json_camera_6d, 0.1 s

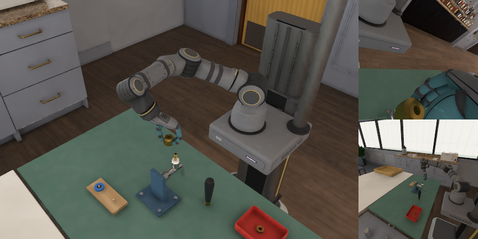R -32 64 1037, 0 77 64, 98 13 -15, 27, tips 13 18 104, 20 58 105, 5 56 105. Base. Camera 899, 0 -77 -64
{"arm": {"position": [-0.032, 0.064, 1.037], "rotation": [0.193, -0.627, 0.754, 0.981, 0.126, -0.146], "gripper": 0.027, "thumb": [0.013, 0.018, 0.104], "index": [0.020, 0.058, 0.105], "middle": [0.005, 0.056, 0.105]}, "base": [0.000, 0.000, 0.000]}

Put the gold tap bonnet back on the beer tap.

{"arm": {"position": [-0.013, 0.086, 1.017], "rotation": [-0.103, -0.637, 0.764, 0.995, -0.064, 0.081], "gripper": 0.012, "thumb": [0.013, 0.039, 0.099], "index": [0.018, 0.047, 0.102], "middle": [0.005, 0.046, 0.102]}, "base": [0.000, 0.000, 0.000]}
